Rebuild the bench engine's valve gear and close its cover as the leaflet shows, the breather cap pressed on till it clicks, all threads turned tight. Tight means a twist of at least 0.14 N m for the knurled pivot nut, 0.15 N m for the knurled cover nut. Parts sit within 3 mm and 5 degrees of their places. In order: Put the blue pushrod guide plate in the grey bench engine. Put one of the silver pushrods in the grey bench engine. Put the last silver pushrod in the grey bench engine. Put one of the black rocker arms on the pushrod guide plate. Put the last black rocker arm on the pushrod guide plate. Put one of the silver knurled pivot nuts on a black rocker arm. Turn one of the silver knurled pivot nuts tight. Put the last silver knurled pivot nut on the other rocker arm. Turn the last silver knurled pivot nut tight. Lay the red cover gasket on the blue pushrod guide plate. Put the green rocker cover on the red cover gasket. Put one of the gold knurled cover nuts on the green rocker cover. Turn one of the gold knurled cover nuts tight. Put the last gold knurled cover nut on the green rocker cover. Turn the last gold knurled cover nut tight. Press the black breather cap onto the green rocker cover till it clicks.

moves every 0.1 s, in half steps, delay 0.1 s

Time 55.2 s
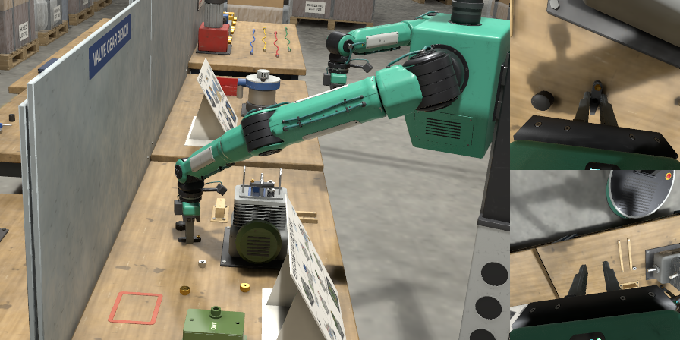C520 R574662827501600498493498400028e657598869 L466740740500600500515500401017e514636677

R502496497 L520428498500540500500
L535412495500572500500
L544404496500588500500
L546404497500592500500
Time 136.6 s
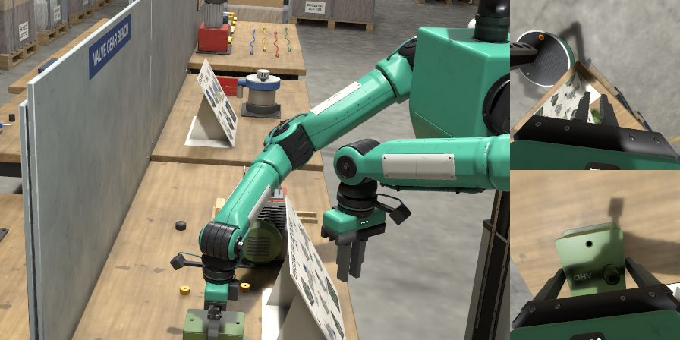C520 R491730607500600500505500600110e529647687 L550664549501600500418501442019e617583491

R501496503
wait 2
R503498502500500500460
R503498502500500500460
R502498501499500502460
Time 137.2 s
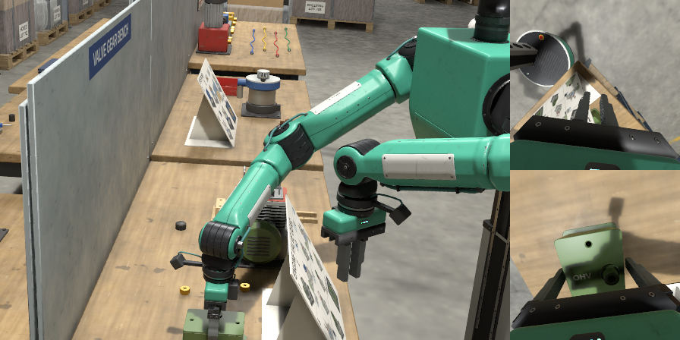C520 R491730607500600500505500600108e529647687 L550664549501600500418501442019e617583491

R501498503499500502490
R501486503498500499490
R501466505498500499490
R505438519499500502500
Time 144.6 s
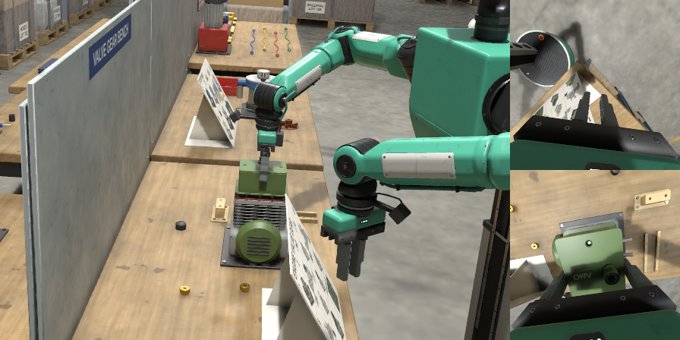C520 R516683734498600500503500600094e575604803 L550664549501600500418501442019e617583491

R503510499
R503508499e494498499
R503506499
hold
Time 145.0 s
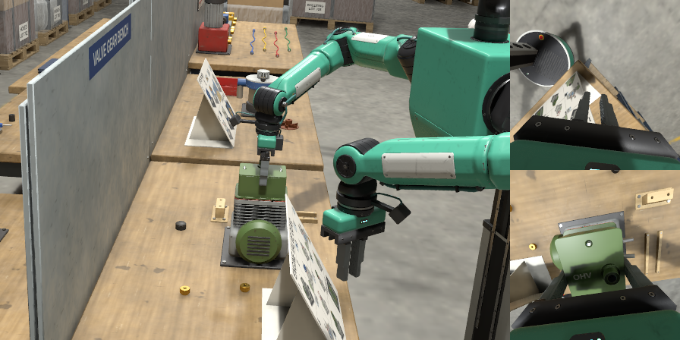C520 R517686734497600500503500600094e574604803 L550664549501600500418501442019e617583491

hold
R503502499499500502516
hold
hold
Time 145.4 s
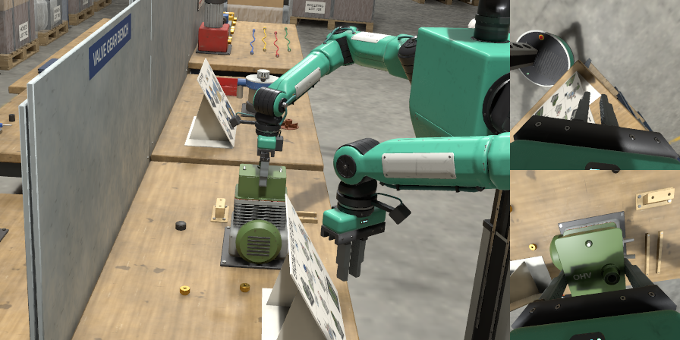C520 R517687734497600500503500600107e574604803 L550664549501600500418501442019e617583491

R502498501500500500500
R502494501
R503478499
R503456499
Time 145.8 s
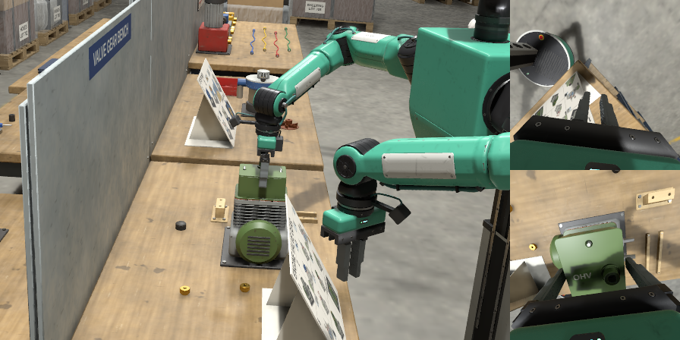C520 R516686734498600500503500600110e574604803 L550664549501600500418501442019e617583491

R503434499
R499422495498498499495
R481424473501482498500
R463436448501460498489
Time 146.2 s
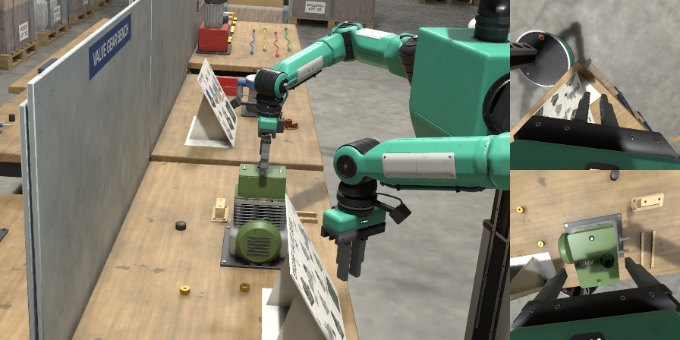C520 R516671733497600500500501600105e576601804 L550664549501600500418501442019e617583491

R442462425501444498500
R429488408503436499492e388532434
R428520405503430499500e392534427
R436546412501428498492
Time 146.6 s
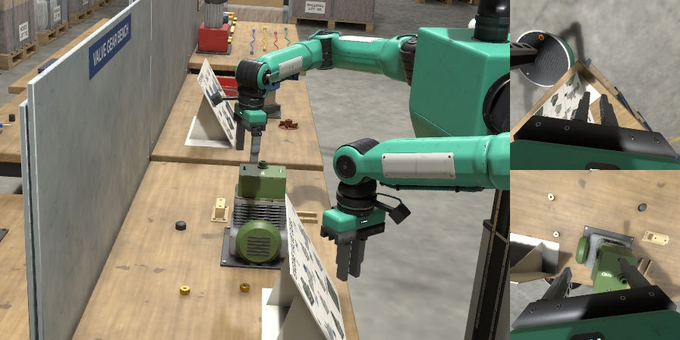C520 R502666715499600500457500590089e558606795 L550664549501600500418501442019e617583491

R446572422500430500500
R452586432500430500493
R453594438500430500500
R451596437499432502492
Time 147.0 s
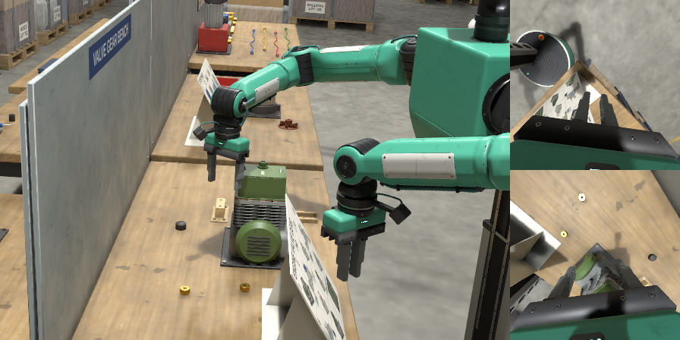C520 R490682698501600500416501555074e541616779 L550664549501600500418501442019e617583491

R453598438501432503500
R453598438502432501493
R453594438500432500500
R453594438500432500493
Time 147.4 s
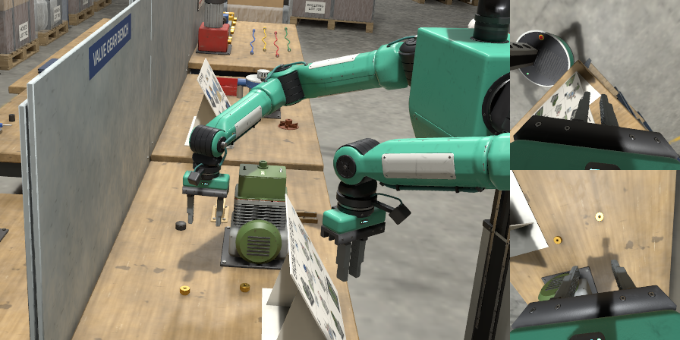C520 R479703683501600500400501505059e531626761 L550664549501600500418501442019e617583491

R455590442499436502500
R459582448499442502500
R471562462499456502500
R482540476499472502500
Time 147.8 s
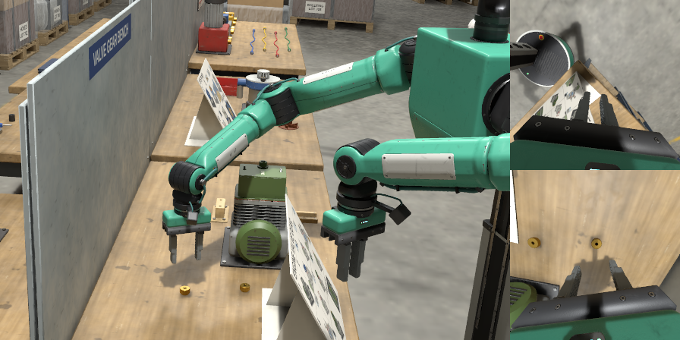C520 R469722670502600499408501460052e524634741 L550664549501600500418501442019e617583491

R492520493499486502500
R500506500499496502497
hold
hold
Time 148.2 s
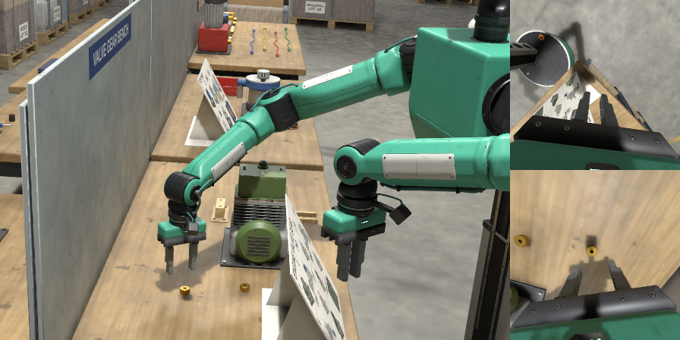C520 R467726668501600499413500451049e524637734 L550664549501600500418501442019e617583491

hold
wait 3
R502498504
hold
R501498503
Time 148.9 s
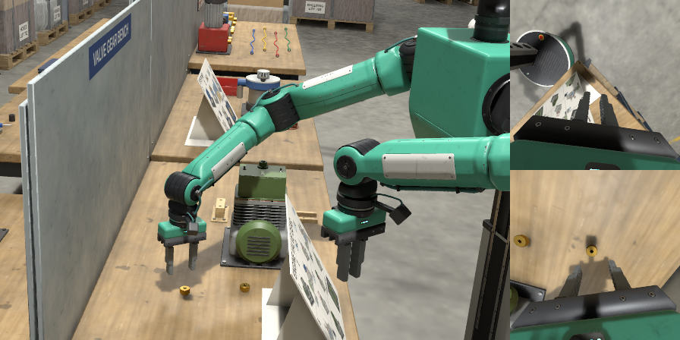C520 R467726668501600499412500452049e524637735 L550664549501600500418501442019e617583491

hold
hold
R510514492
R517532482
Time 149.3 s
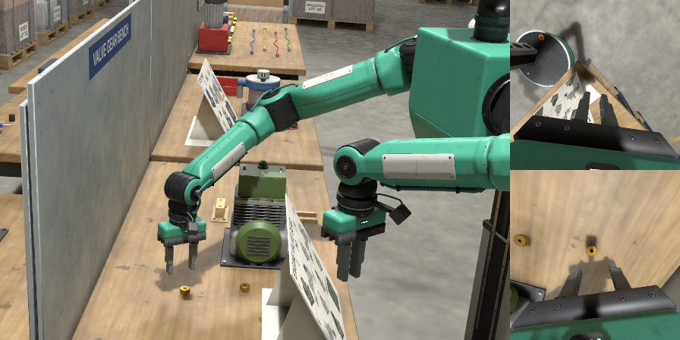C520 R467726668501600499412500452049e524637735 L550664549501600500418501442019e617583491

R517540482
R514542485
R509538493
R505530499
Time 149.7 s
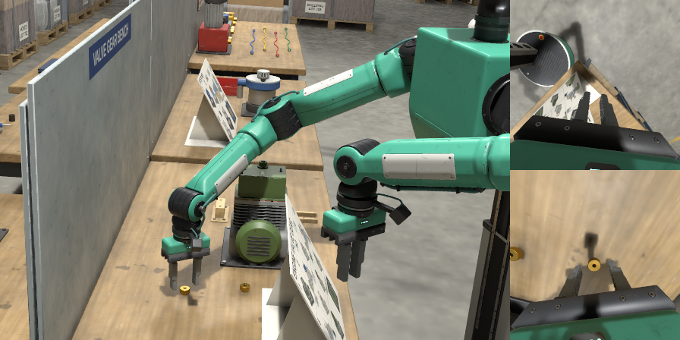C520 R470736664501600499412500452049e525641730 L550664549501600500418501442019e617583491

R502516501
R502504501
R501498503
hold
hold
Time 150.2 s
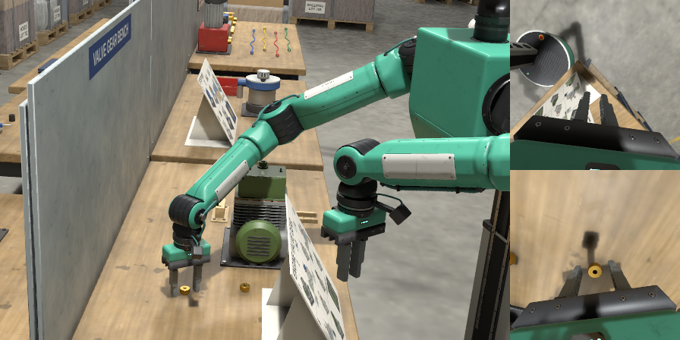C520 R470739664501600499412500452049e526643728 L550664549501600500418501442019e617583491

hold
R502498501500500500460
R502498501500500500460
R502498501500500500465
hold
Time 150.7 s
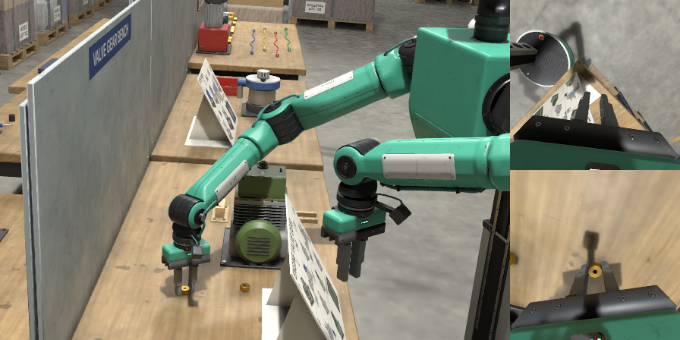C520 R470739664501600499412500452024e526643728 L550664549501600500418501442019e617583491

R502486504500498500500
R504464505500496500500
R510438522500486500500
R523414548500468500500
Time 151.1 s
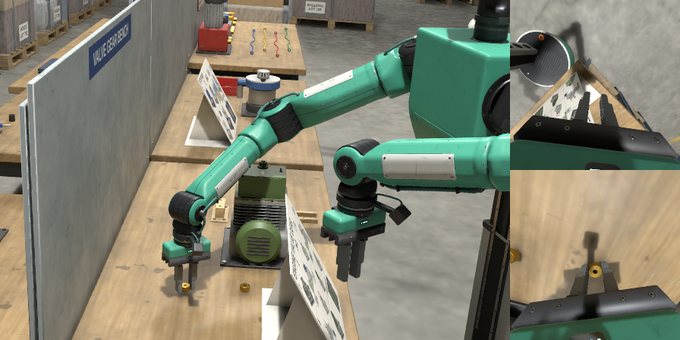C520 R470736664501600499413500451024e525642730 L550664549501600500418501442019e617583491

R532400568500456500500
R537394575499450497500
R538392578499448497500
R536390577501448498500
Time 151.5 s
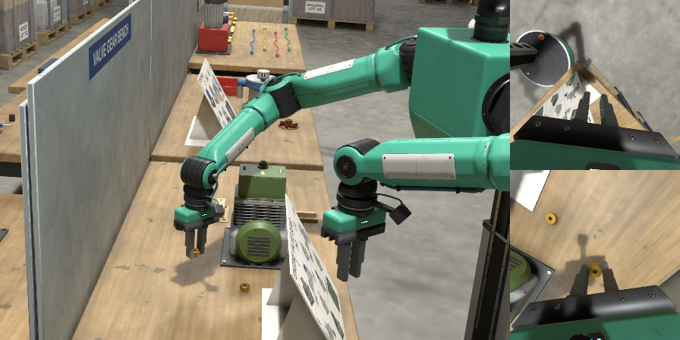C520 R476715677500600499432499427024e526629751 L550664549501600500418501442019e617583491

R537390575501448498500
R537392575501448498500
R536392577501448498500
R536390577501448498500
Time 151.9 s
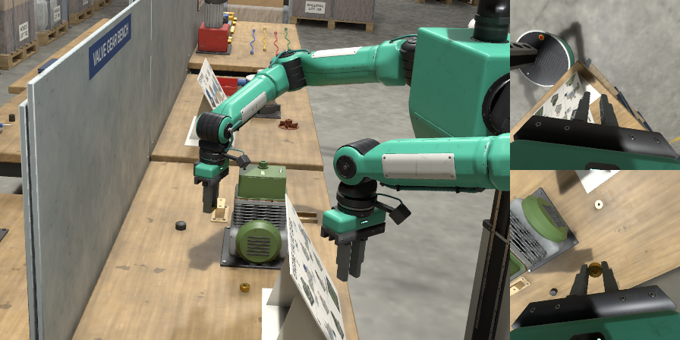C520 R484691694500600499466499406024e534615771 L550664549501600500418501442019e617583491

R539404583502448497500
R545428593502448497500
R551462604501448498500
R552500609500450500500
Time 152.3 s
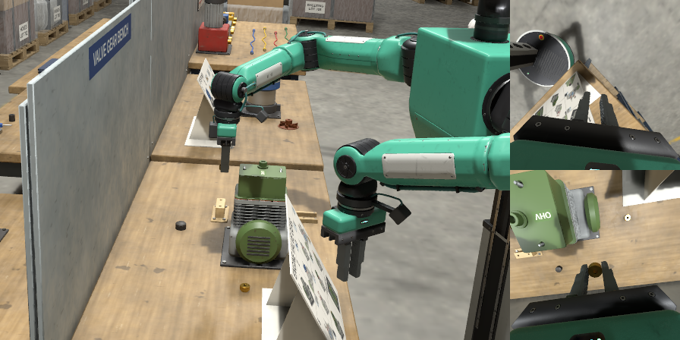C520 R492671712501600499505499400024e547605787 L550664549501600500418501442019e617583491

R546520596500458500500
R533518570501470498500
R519510539501484498500
R508502514500494500500
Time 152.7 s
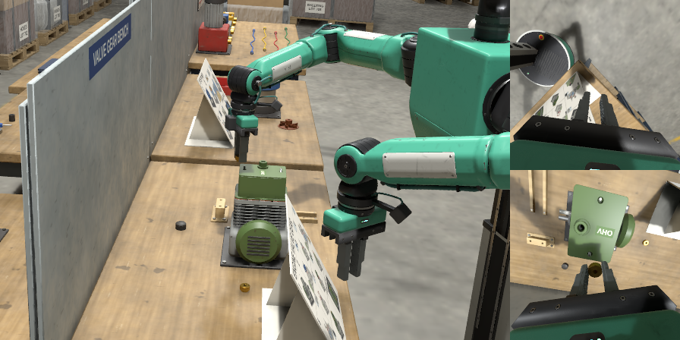C520 R501673732501600499536499407024e564602799 L550664550501600500418501442019e617583491

hold
hold
hold
hold
R509508501
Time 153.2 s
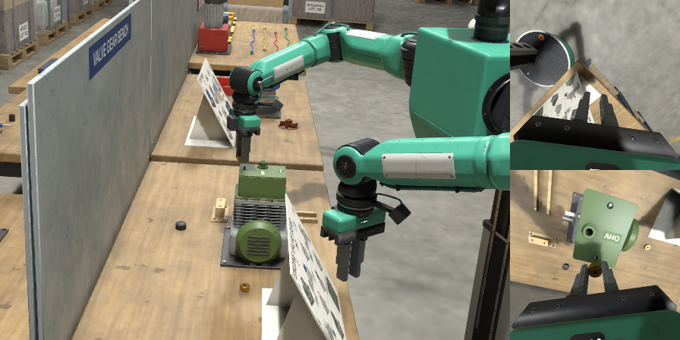C520 R502673734501600499539499408024e566601800 L550664549501600500418501442019e617583491

R515518502
R512518503
R506514501
R504514500
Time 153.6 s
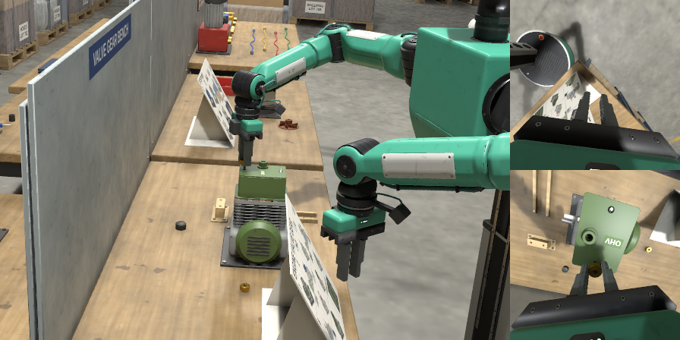C520 R504677734501600499539499408024e567602800 L550664549501600500418501442019e617583491

R503514499
hold
hold
hold
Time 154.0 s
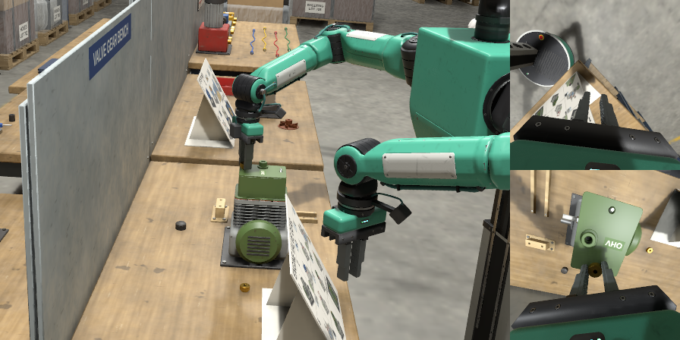C520 R504679734501600499539499408024e567602800 L550664549501600500418501442019e617583491

R502506501500528500500
R502506501500558500500e493498496
R502506501500584500500
R502506501500602500500
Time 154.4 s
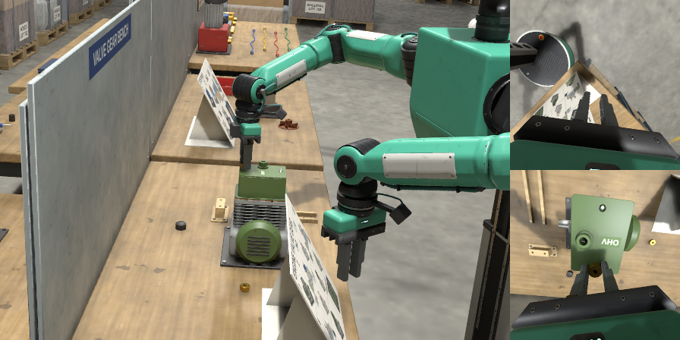C520 R504679734501600499518499402024e567602800 L550664549501600500418501442019e617583491

R502506501500610500500
R502506501500612500500
R502506501500612500500
R502506501500612500500e493502496
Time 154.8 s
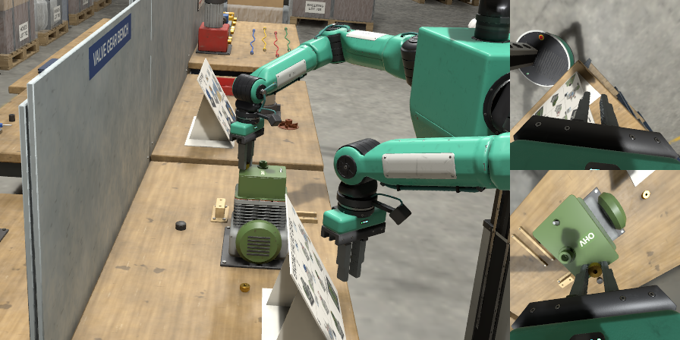C520 R504679734500600499442499419024e567602800 L550664549501600500418501442019e617583491

R502506501500612500500
R503506502500610500500
R503506502500610500500
R503506502498610499500
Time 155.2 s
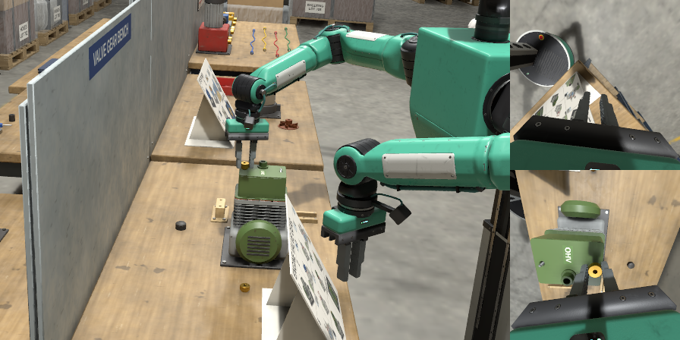C520 R504679734500600499400500490024e567603800 L550664549501600500418501442019e617583491

R503506502498612499500e493498496
R503506502500612500500
R504506500500612500500
R506506501501612498500
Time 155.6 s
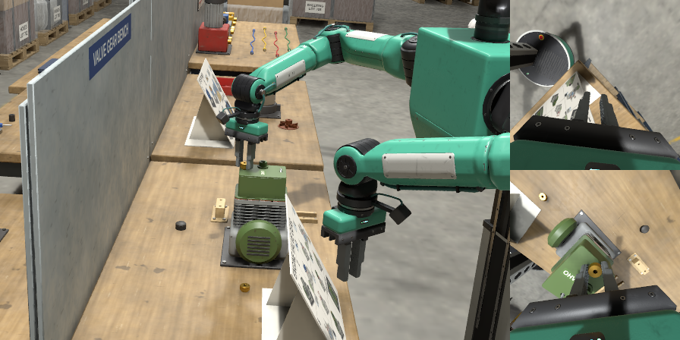C520 R503679734500600499426501567024e567602800 L550664549501600500418501442019e617583491

R506506501500612500500
R506506501500612500500
R504506500499612497500
R505506499498610499500e495502497
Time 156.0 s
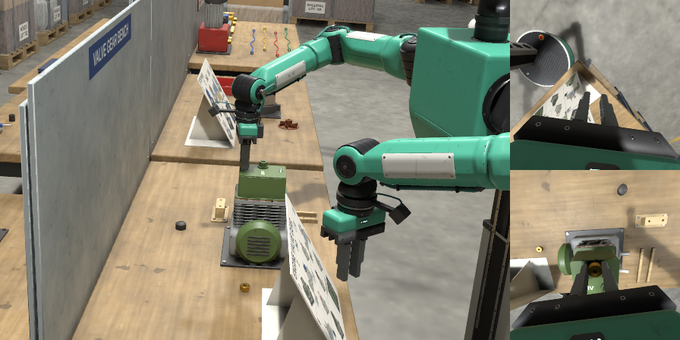C520 R503679734500600499502501600024e567603800 L550664549501600500418501442019e617583491

R505506499500612500500
R505506499498612499500
R505506499498610499500
R505506499498610499500
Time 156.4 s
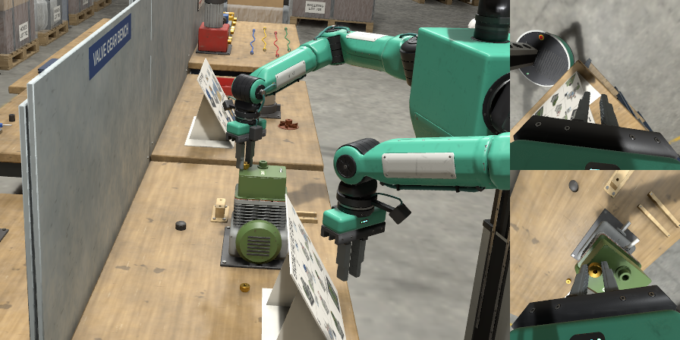C520 R503679735500600499576500564024e567603800 L550664549501600500418501442019e617583491

R504506498498612499500e493500496
R504506498498608499500
R504506498498592499500
R504506498498572499510
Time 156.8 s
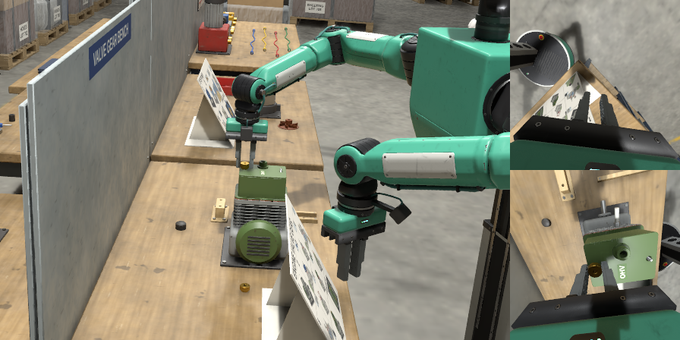C520 R504679735501600499599499487024e567603800 L550664549501600500418501442019e617583491

R503506499500542500500
hold
R503498499
R503496499498496499500
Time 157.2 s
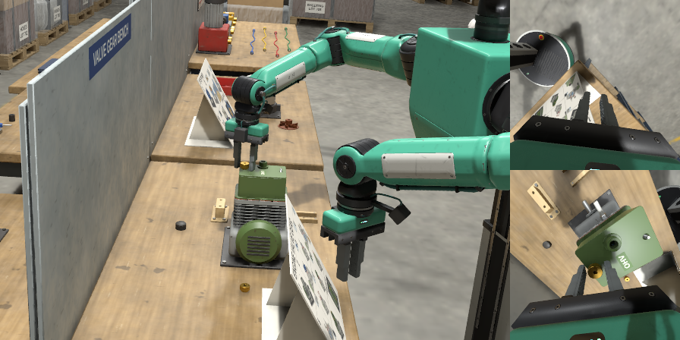C520 R504680735501600500589499455034e567604800 L550664549501600500418501442019e617583491

R503494499498470499500
R503492499500442500500
R503494499500414500500
R502498501500394500500
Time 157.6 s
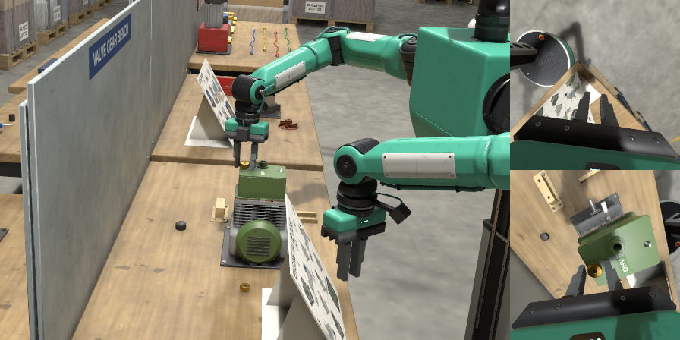C520 R504679734501600499597499476034e567604800 L550664549501600500418501442019e617583491

R502498501499388502500e495496497
R503498499499386502500
R503498499500386500500
R503498499500386500500
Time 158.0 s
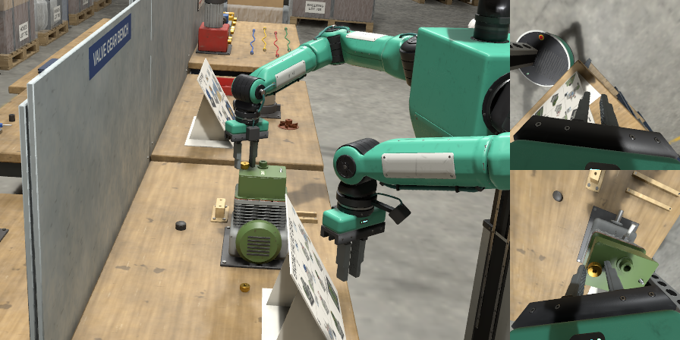C520 R504679734501600499583500556034e567603800 L550664549501600500418501442019e617583491

R500498500499386502500
R502498501499386502500
R503498499500386500500e494492499
R503498499500384500500
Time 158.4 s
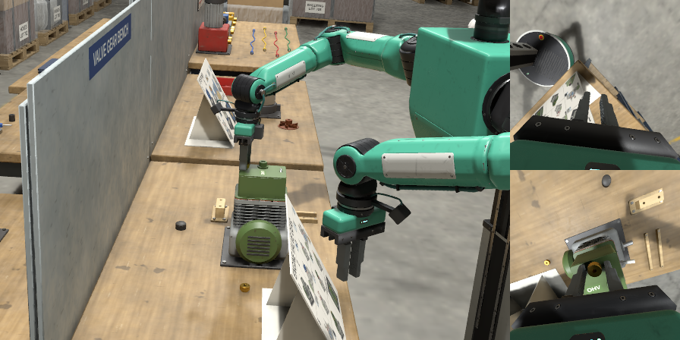C520 R504679734501600499510501599034e567603800 L550664549501600500418501442019e617583491

R500498500500386500500
R503500499500388500500
R503498499500386500500
R503498502500384500500
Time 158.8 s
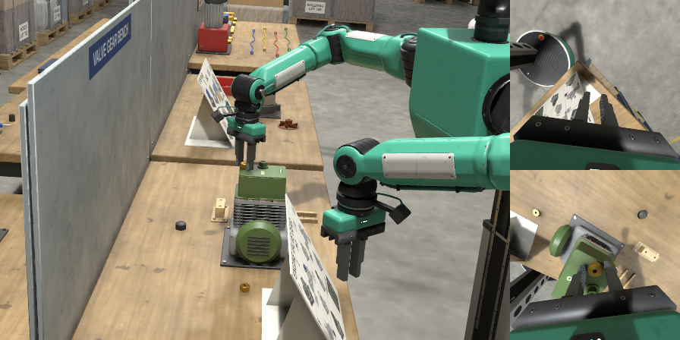C520 R504679734501600499430502571034e567603800 L550664549501600500418501442019e617583491

R502498501499386502500
R503498499499386502500
R503498499500386500500
R503498499500386500500e491496495
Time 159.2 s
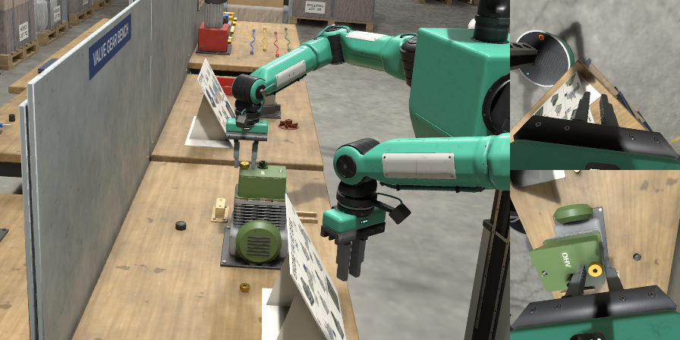C520 R504679734500600499400500491034e567603800 L550664549501600500418501442019e617583491

R503498499500386500500
R500498500500386500500
R502500501500386500500
R503498499500386500500
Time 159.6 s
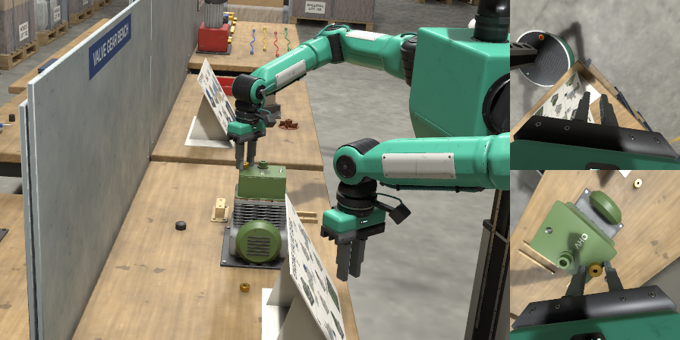C520 R504679734501600499443499418034e567602800 L550664549501600500418501442019e617583491

R503498499500386500500
R503498499500390500500
R502498501500406500500e494492499
R502498501500426500466
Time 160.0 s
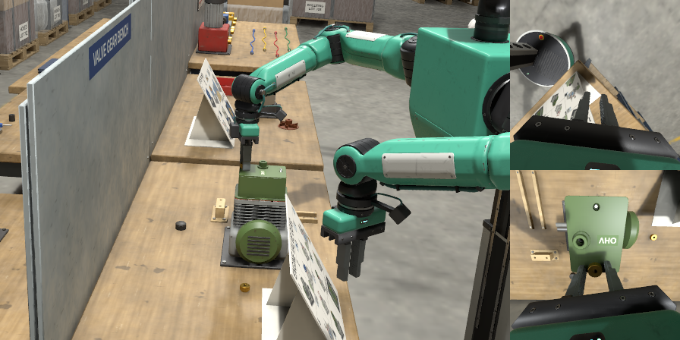C520 R504679734501600499526498403034e567602800 L550664549501600500418501442019e617583491

R503496499500460500500
R503498499500488500500
hold
hold
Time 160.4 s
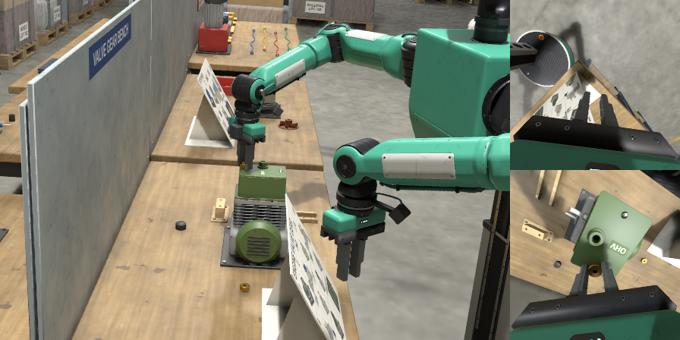C520 R504679734501600499557498418024e567601800 L550664549501600500418501442019e617583491

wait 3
R504498498
hold
hold
R504498498500528500500
R504498498500562500500
R504498498500588500500
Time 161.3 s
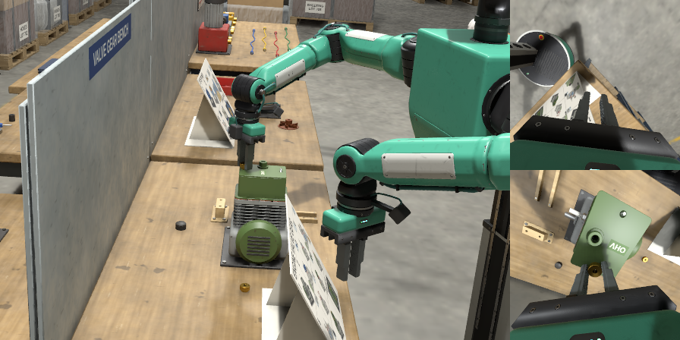C520 R504679734501600499550498413024e567601800 L550664549501600500418501442019e617583491

R504498498500606500500
R503498499500614500500
R503498499500616500500
R503498499500614500500
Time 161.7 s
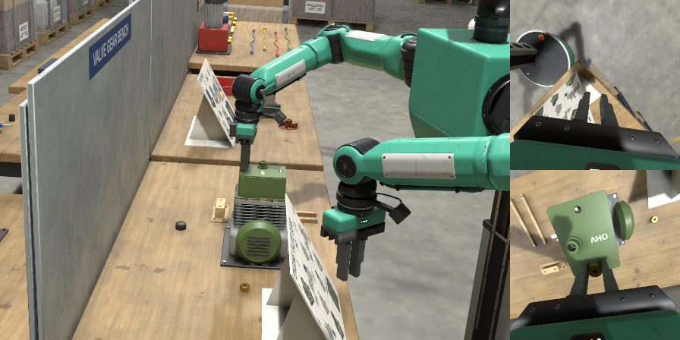C520 R504679734501600499476499403024e567602800 L550664549501600500418501442019e617583491

R503498499500614500500e495498497
R503498499501614498500
R503498499501614498500
R503498499500614500500
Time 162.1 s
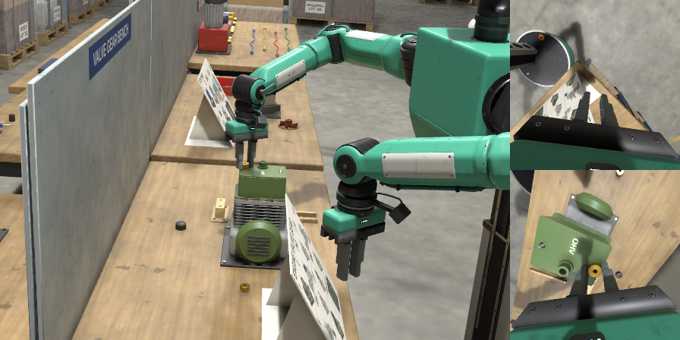C520 R504679734501600499410500456024e567602800 L550664549501600500418501442019e617583491

R503498499500614500500
R503498499500616500500
R504498500500614500500e493498496
R504498500500614500500
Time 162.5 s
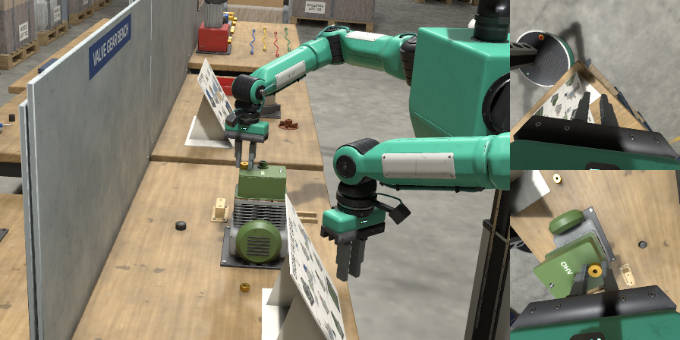C520 R504679734501600499409501541024e567603800 L550664549501600500418501442019e617583491

R505498499500614500500
R505498499500614500500
R505498499500614500500
R505498499500614500500
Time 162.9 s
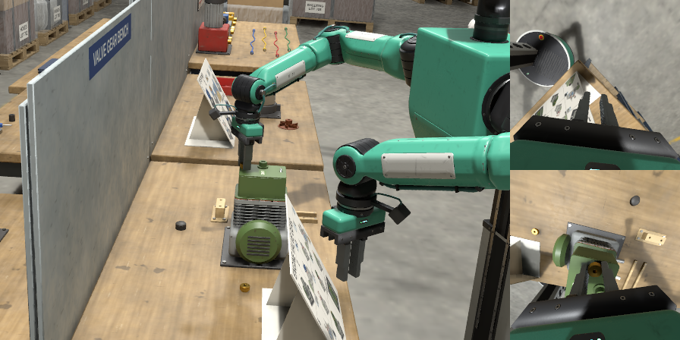C520 R504679734500600499473501596024e567603800 L550664549501600500418501442019e617583491

R505498499500614500500
R505498499498614499500e495498497
R504498498498614499500
R504498498500616500500
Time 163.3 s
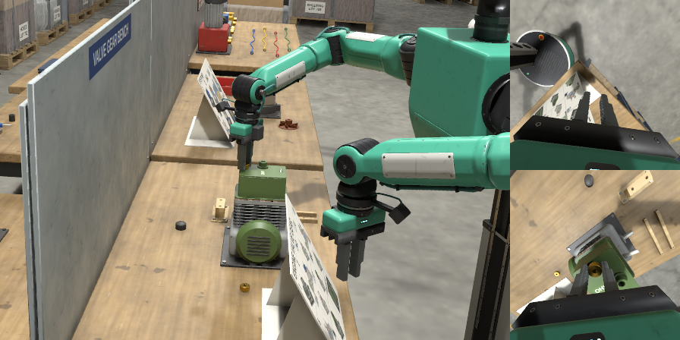C520 R504679734501600499557500582024e567603800 L550664549501600500418501442019e617583491

R504498498500614500500
R504498498500614500500
R504498498500610500500
R504498498500596500500e493500496
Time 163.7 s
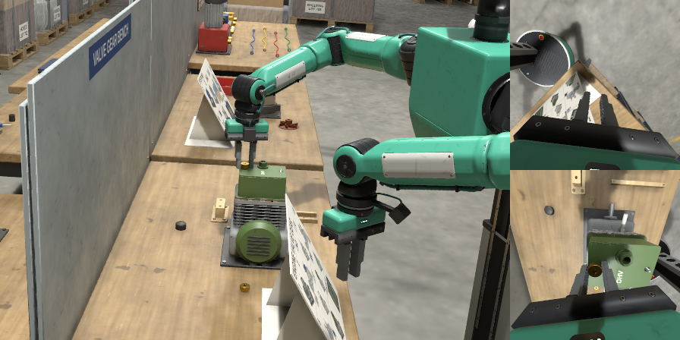C520 R504679734501600499600499509024e567604800 L550664549501600500418501442019e617583491

R504498498500574500510
R504498498500540500500
R504498498500512500500
hold
